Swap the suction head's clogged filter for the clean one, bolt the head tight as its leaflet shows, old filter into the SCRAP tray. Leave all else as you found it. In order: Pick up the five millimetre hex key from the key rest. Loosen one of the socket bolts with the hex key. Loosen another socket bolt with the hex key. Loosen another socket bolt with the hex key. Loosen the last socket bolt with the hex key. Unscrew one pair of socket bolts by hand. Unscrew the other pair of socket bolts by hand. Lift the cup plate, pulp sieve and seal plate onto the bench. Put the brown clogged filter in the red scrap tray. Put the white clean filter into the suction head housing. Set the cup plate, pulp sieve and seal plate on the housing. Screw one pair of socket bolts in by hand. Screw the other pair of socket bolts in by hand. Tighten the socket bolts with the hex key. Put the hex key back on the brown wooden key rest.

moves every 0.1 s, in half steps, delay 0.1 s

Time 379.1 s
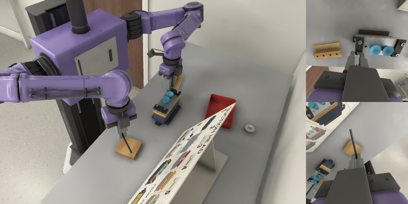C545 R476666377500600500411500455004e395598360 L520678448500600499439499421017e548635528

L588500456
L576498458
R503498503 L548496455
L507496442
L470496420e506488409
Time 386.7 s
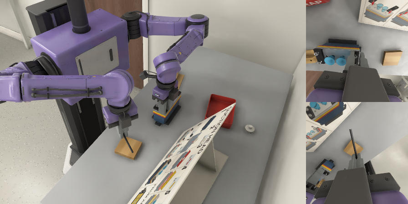C545 R477666378499600500411500455004e395598360 L511678417500600500440500420017e547631492

R494500496 L468500541
R499502498 L499500496500500500500 B500500500
R501500497
hold
hold
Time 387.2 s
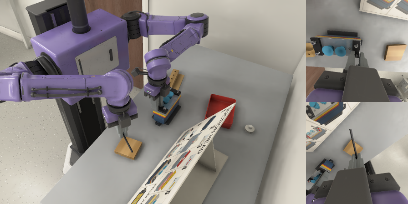C545 R476666378500600500411500455004e395598360 L505678421501600500440501420016e547630492

hold
L497500497498500501503
hold
L497500497500500500496
L498496501
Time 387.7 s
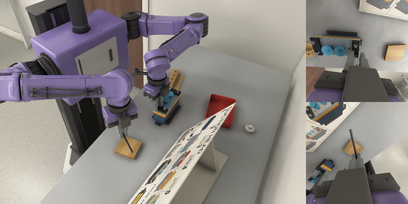C545 R476665377500600500411500455004e395598360 L505678420501600500440501420020e547630492

L498490501
L497478497
L497468497
L499468498
L500474500
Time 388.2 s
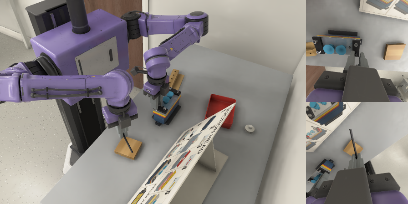C545 R476666377500600500411500455004e395598360 L505675420502600500440501420015e547628492

hold
hold
hold
hold
L513500493e502510499
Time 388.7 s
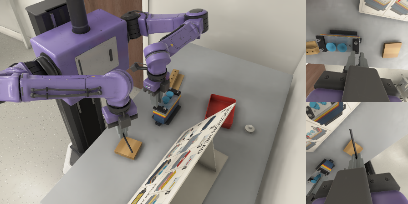C545 R476665377500600500411500455004e395598360 L505672420501600500440501420015e546626492

L529500486499500503500e502514499
R500500500 L551500476e505520502
L564500471499500503500e504520501
L557502474e502512499
L536504483e502512499
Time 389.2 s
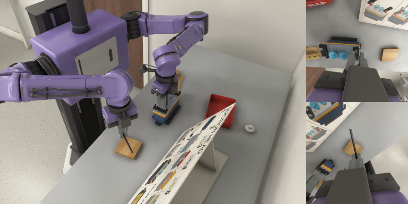C545 R476665377500600500411500455004e395598360 L513672416500600500440500420015e547629492

L516504492e500504500
L506502498500500500500
hold
hold
L500500500
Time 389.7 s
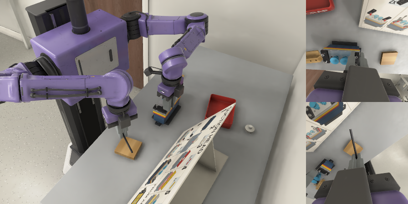C545 R476665377500600500411500455004e395598360 L516673415499600500440500420015e547630492

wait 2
L498518501
L496534501499500498500
L494538502
L492524501
L492510494
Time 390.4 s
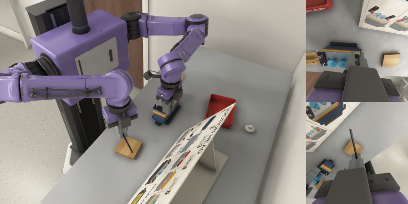C545 R476666377500600500411500455004e395598360 L516678415500600500440500420015e547632492

L487502492e497506486
L467500503e499504492
L444500522e499496498
L420500537e499488503
L413500543e500486506
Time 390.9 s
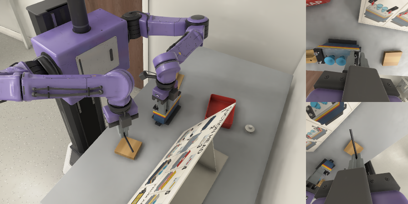C545 R477665378499600500411499455004e396598360 L511678417501600500440501420018e547632491

L440500542499500503506e505496520
L482500538
L524496515
L557498486
L580500463e503514501
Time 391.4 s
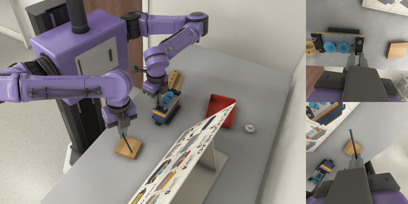C545 R476665377500600500411500455004e395598360 L505678423500600499440499420017e548631495

L592502455e499512490
L576498458501498496500e497506484
R507500502 L541496466e495498479
Le497500484
R499498504
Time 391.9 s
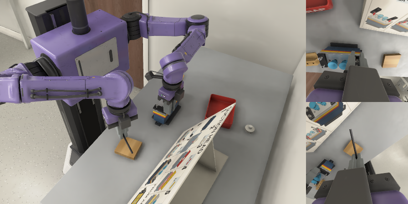C545 R477666377500600501411500455004e395598360 L517678415499600500440499420015e548633494

R496500501 L499498496
L499500496
hold
hold
L501488502
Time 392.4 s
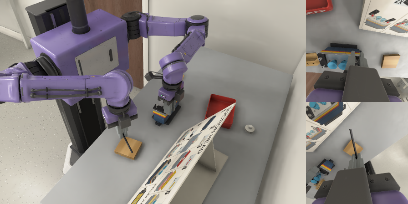C545 R476666377500600500411500455004e395598360 L517678414500600500440500420015e548633492

L499478504500506500500
L500468511500528500500
L497468522500554500500e503500514
L498476537500588500500e509522525
L498488547500614500540e511538530
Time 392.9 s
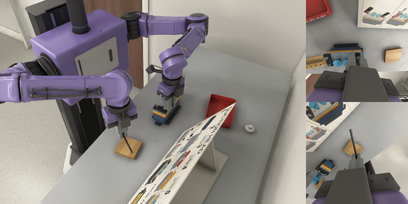C545 R476666377500600500411500455004e395598360 L517673417500600499427500432015e548631493

L498498556502630499540e512550534
Re502500499 L498504556502636499540e508550535
L498508554502632499526e505550532
L496516550502622499500e502554531
Re501502502 L499534539502592499500e501558527
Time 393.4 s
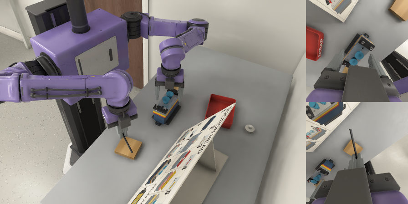C545 R476666377500600500411500455004e395598360 L517673428500600499402500517076e550641500

L499556526502558499500e497564520
L500570513502528499500
L499564504
L498546501
R500500500 L498530501
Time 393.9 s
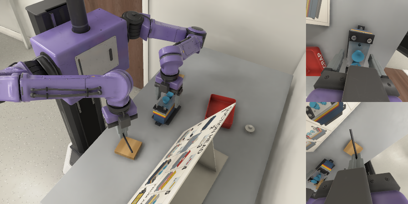C545 R476665377500600500411500455004e395598360 L517684432500600500414500550076e549653505

hold
L500506500498500501460
L500500500498500501460
L500500500500500500460
L500500500500500500490
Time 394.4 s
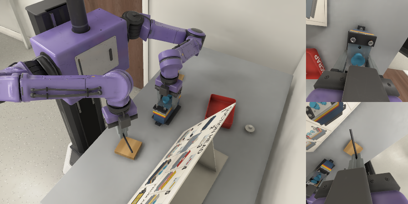C545 R476665377500600500411500455004e395598360 L517686432500600500414500550056e549656506

L500500500500500500490
L500500500500500500490
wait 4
L500494500
L500488500
L500482500
L498480501
L498482501
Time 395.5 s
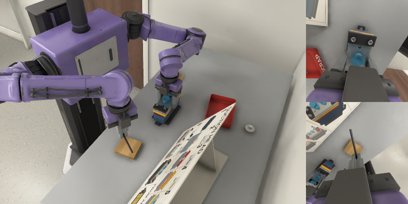C545 R477666377500600500411500455004e395598360 L517685432500600500414500550056e549655505

L497484499
hold
L500492500
hold
hold
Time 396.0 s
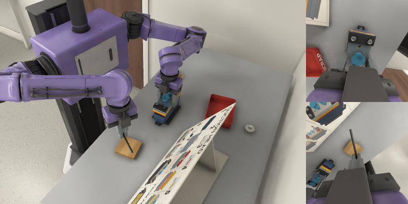C545 R476665377500600500411500455004e395597360 L516683432500600500414500550056e549653505

hold
L498490501
L498482501
L491468503e505480496
L479462507e504474492
L453466517e502474489
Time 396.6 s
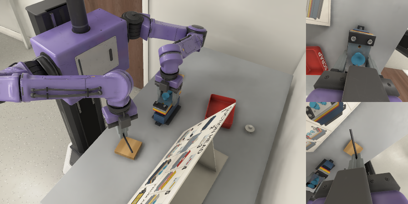C545 R477666377500600500411500455004e395598360 L516680432500600500414500550056e549651505

L426476526e502474487
L404492534e498478477
L398504536e496486472
L413528529501502502500
L438554522
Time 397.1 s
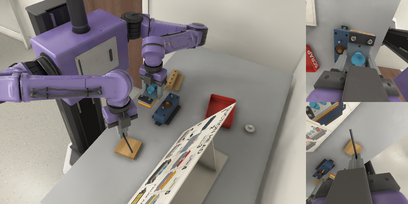C545 R476665377500600500411500455004e395598360 L500677437501600500414501550056e550646501

L466582512
L485596505e488580508
L494588502
L499570503
L499544503
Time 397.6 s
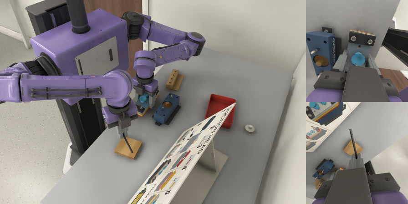C545 R477666377500600500411500455004e395598360 L494694439500600500414500551056e548658500

L500524500
L500510500
hold
hold
hold
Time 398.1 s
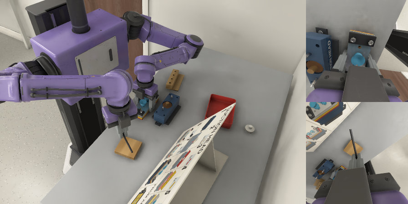C545 R476665377500600500411500455004e395598360 L494699439499600499414500551056e547663502

hold
L500498500500500500500
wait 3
L500500500500500500520
hold
hold
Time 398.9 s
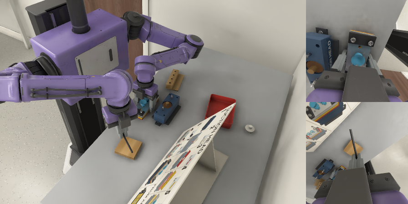C545 R476665377500600500411500455004e395598360 L494699439499600499414500551060e547663503

hold
hold
L500488500502500499500
L500470500
L500436500
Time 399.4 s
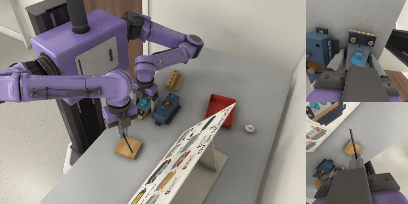C545 R476665377500600500411500455004e395598360 L494698439499600499414500551076e547662502

L500406500e512424479
L516396497e511420488
L538406489e510436503
L572436477500498500500e507460521
L603464466500498500460e502488525
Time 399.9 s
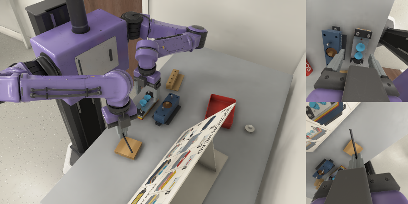C545 R476666377500600500411500455004e395598360 L497680438500600499414500551076e549649500

L610494464500498500460e500512523
L597518468502498499460e500526519
L565538479499500498489e496538512
L532546489499500498500
L511542496
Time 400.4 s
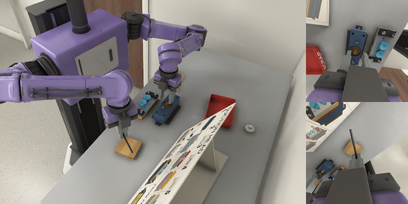C545 R476666377500600500411500455004e395598360 L516681432499600500414500550036e550650505

L502532499
hold
hold
hold
L500500500500500500470
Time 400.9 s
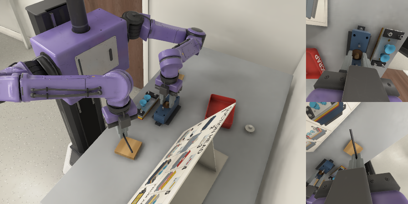C545 R476665377500600500411500455004e395598360 L516686432500600499414500550029e549655506

hold
hold
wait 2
L500496500
L500490500
L500470500
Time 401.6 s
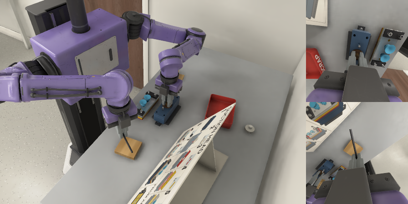C545 R476665377500600500411500455004e395598360 L517686432500600499414500550012e549655506

L498452501
L500442500e506458492
L500448500e503464490
L500464500
hold
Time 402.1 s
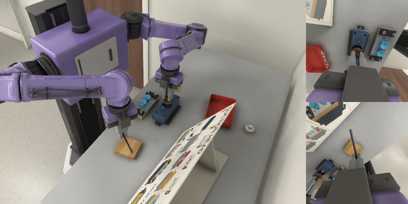C545 R476665377500600500411500455004e395598360 L516676432500600499414500550012e550648505

hold
hold
L520500503500492500500
L546502505500484500500
L591504511500468500500
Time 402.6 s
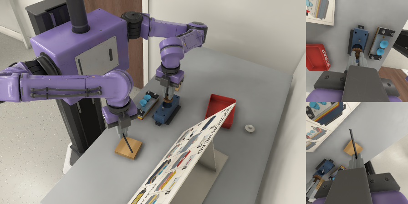C545 R476665377500600500411500455004e395598360 L518675432500600500413500549012e550647504

L624508516500456500500e500508549
L651510519500448500500e499510551
L660510520502444499500e498512543
L663508519502442499500
L662510520501442497500
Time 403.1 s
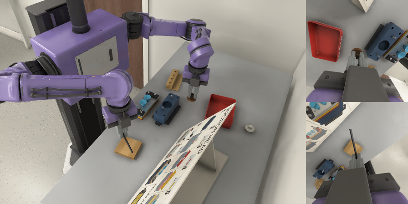C545 R476665377500600500411500455004e395598360 L545677435499600500402499518012e550648514

L653516519499446498500
L633530517499454496500e498518501
L593554512499468498500e497532497
L553574507499482498500e495544498
L522576501499492498500e493542505
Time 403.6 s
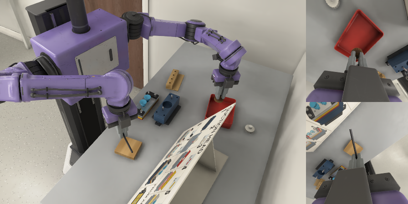C545 R476665377500600500411500455004e395598360 L572683438499600500401499485012e550650516

L506564500e494534506
L500542500e496522501
L500524500
hold
hold
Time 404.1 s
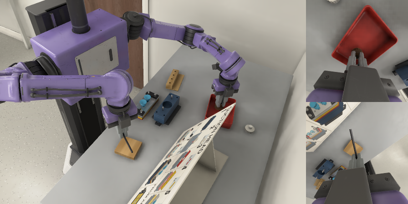C545 R476665377500600500411500455004e395598360 L574694439500600500402500483012e549656517

hold
L498500501
hold
hold
L500500500500500500514
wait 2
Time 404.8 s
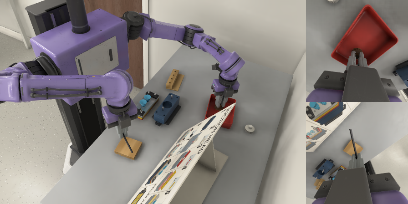C545 R476665377500600500411500455004e395598360 L574694439500600500402500483020e548657517

hold
L500492500
L500478500
L502456495500496500500
L509434488499492498500
L527432467497478497500e508466457
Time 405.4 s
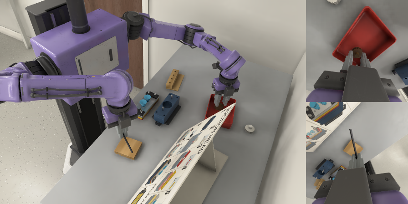C545 R476665377500600500411500455004e395598360 L574691438500600500402500482026e549655516

L552448442495460493500e505474428
L574472415491442493510e499486401
L590488399488432491500e491484384
L592498394487428492500e482480375
L593500395487430492500e468470367
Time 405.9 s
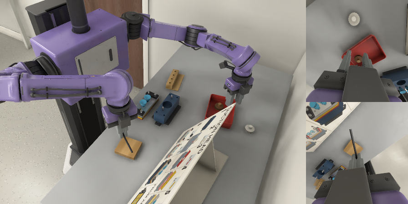C545 R476665377500600500411500455004e395598360 L585681426504600497411502455036e549649501

L577502412487440492500
L556504436489456493500
L532506463494474494500
L516508484
L507508495
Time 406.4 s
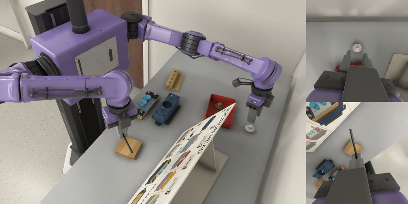C545 R476666377500600500411500455004e395598360 L599682409509599492435500424036e543643479

L502508499
hold
hold
hold
L500510500
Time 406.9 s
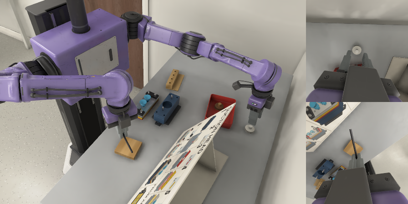C545 R476665377500600500411500455004e395598360 L600683409511599492436500423036e543643478

L498520501
L497536503501500502500
L495546504501500504500
L497548503
L496542501
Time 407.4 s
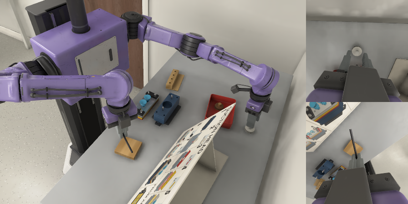C545 R476665377500600500411500455004e395598360 L599689409509599492436500423036e543645479

L498532501
L498520501
L500510500
hold
hold
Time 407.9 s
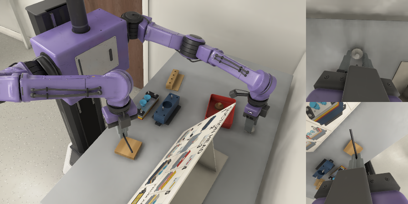C545 R476665377500600500411500455004e395598360 L599694409509599492436500423036e543648480

hold
L499500498500500500464
hold
hold
hold
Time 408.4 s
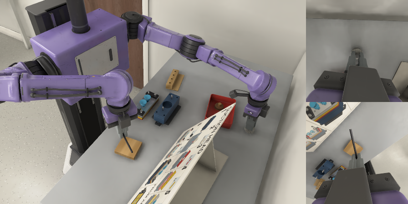C545 R476665377500600500411500455004e395598360 L599695409509599492436500423012e543648479

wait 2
L499486503e501502502
L496466506e504498505
L488438508500504500500
L475418513502510499500
L443422520503530501500
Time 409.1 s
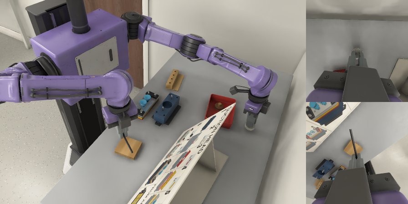C545 R476666377500600500411500455004e395598360 L599690410509599492436500423012e544648480

L408438528503554503500e525506572
L373462536505578502500e524526587
L351476542506594504500e519528584
L341482543506602504500e513524578
L337484542504606505500e510508571
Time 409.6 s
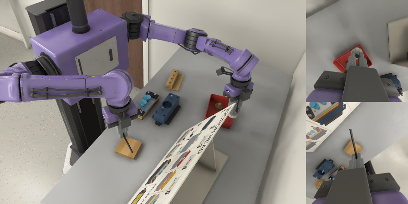C545 R476665377500600500411500455004e395598360 L577678416506599490409501460012e548649495

L334486541501608504500e508494565
L333488544499606504500e505496549
L337490542499598504500e502504542
L341492543499584504500e500508523
L353496539499558503500e500506519
